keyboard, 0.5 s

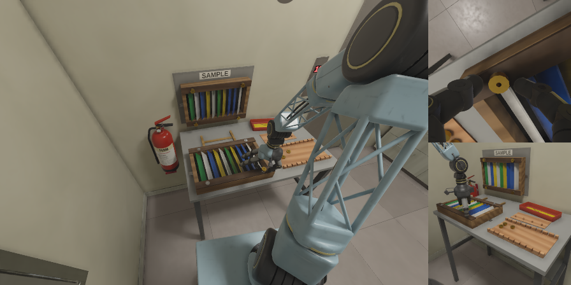R 278 707 523, 0 100 0, -95 0 31, 38, tips 0 -33 176, 30 124 157, 0 28 178, -30 124 157. Base. Camera 796, 0 70 71, 100 0 0

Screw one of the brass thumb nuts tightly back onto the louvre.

> f1 q1 x3 thumb 0 4 0 middle 0 -1 0
